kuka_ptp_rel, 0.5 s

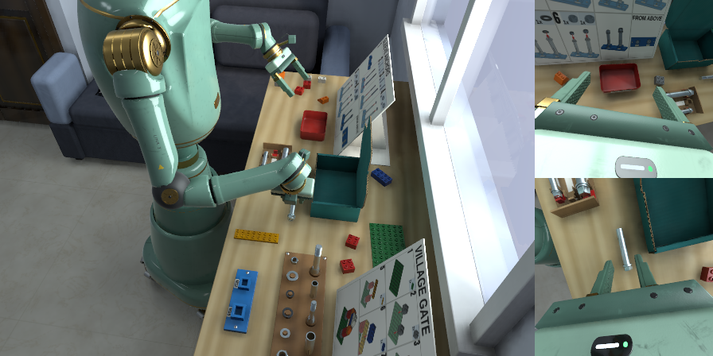R joints 12 25 -16 98 84 -110 149, 397 -207 84, 2 40 -92, 100 -6 0, 37. L joints -17 36 -8 133 41 -67 29, 376 241 176, 67 -25 -70, -35 -94 0, 110. Torso joints 431. Base. Camera 416 -1011 980, -8 70 -71, 99 12 0

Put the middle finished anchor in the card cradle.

R: PTP_REL {A1 -0.40, A2 -3.62, A3 -1.29, A4 -6.01, A5 -6.42, A6 5.97, A7 -6.50}
